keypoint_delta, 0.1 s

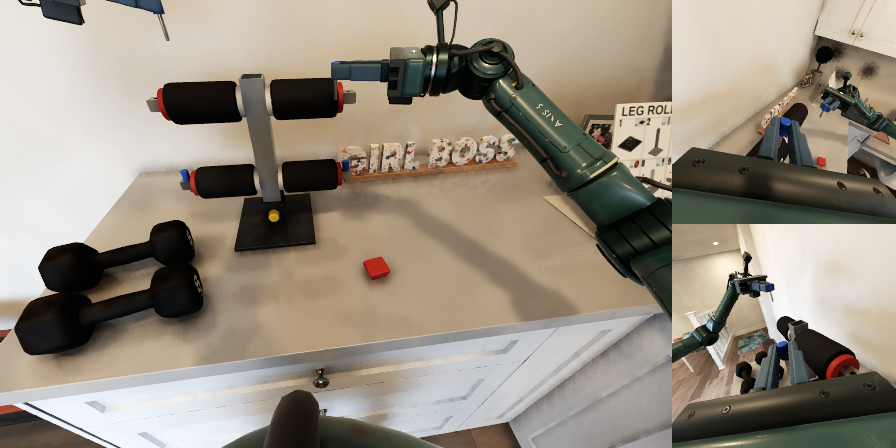R 8 91 479, -99 3 15, 16 1 99, 14. L -258 10 490, 82 27 51, 53 0 -85, 14. Base. Head -7 40. Camera 441, 0 64 77, 100 0 0

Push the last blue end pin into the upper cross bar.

R502500500502500514498500488 L502500501493500511508500488 B498507515 E500500
